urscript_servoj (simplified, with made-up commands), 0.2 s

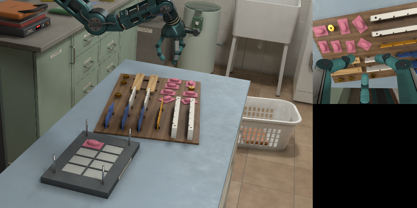R joints 11 46 72 30 -91 137, 642 -53 196, 0 0 -100, -77 -64 0, 50, tips 0 -33 152, 29 17 152, -29 17 153. Torso joints 769. Base. Camera 374 -1712 800, 12 89 -44, 99 -10 8
servoj([0.1887, 0.8077, 1.2609, 0.5161, -1.5801, 2.3949])
rq_move(169)
set_thumb([0.000, -0.033, 0.152])
set_index([0.029, 0.017, 0.152])
set_middle([-0.029, 0.017, 0.153])
set_torso([0.769])
set_base([0.000, 0.000, 0.0000])

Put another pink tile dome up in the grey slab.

servoj([0.1884, 0.8138, 1.2694, 0.5159, -1.5923, 2.4018])
set_index([0.029, 0.016, 0.152])
set_middle([-0.029, 0.016, 0.153])
set_torso([0.743])
